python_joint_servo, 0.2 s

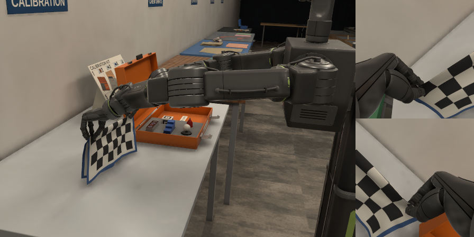R joints 76 31 -88 80 34 -55 67, 688 -129 960, 22 0 -97, 97 0 22, 0, tips 12 26 104, 15 37 104, 4 37 104, -11 38 103, -23 40 92. L joints 90 27 -109 74 40 -45 78, 713 133 972, 27 0 -96, -96 0 -27, 0, tips 13 -25 104, 19 -37 104, 4 -38 106, -11 -38 102, -23 -40 92. Torso joints 759. Base. Camera 206 1101 1402, 21 -92 -32, -97 -23 4
right.servo_j([1.326, 0.535, -1.532, 1.392, 0.585, -0.962, 1.171])
right.gripper.move(0.000)
right.move_thumb(0.012, 0.026, 0.104)
right.move_index(0.015, 0.037, 0.104)
right.move_middle(0.004, 0.037, 0.104)
right.move_ring(-0.011, 0.038, 0.103)
right.move_little(-0.023, 0.040, 0.092)
left.servo_j([1.564, 0.473, -1.901, 1.292, 0.697, -0.777, 1.363])
left.gripper.move(0.000)
left.move_thumb(0.013, -0.025, 0.104)
left.move_index(0.019, -0.037, 0.104)
left.move_middle(0.004, -0.038, 0.106)
left.move_ring(-0.011, -0.038, 0.102)
left.move_little(-0.023, -0.040, 0.092)
torso.move(0.759)
base.move(0.000, 0.000, 0.000)

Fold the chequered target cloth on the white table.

right.servo_j([1.352, 0.463, -1.522, 1.226, 0.562, -0.867, 1.136])
right.gripper.move(0.001)
right.move_thumb(0.014, 0.038, 0.100)
right.move_index(0.016, 0.031, 0.101)
right.move_middle(0.004, 0.035, 0.103)
right.move_ring(-0.011, 0.039, 0.102)
right.move_little(-0.024, 0.039, 0.092)
left.servo_j([1.541, 0.463, -1.903, 1.268, 0.572, -0.750, 1.445])
left.move_thumb(0.014, -0.040, 0.100)
left.move_index(0.017, -0.030, 0.100)
left.move_middle(0.004, -0.034, 0.103)
left.move_ring(-0.011, -0.039, 0.102)
left.move_little(-0.023, -0.041, 0.092)
torso.move(0.761)
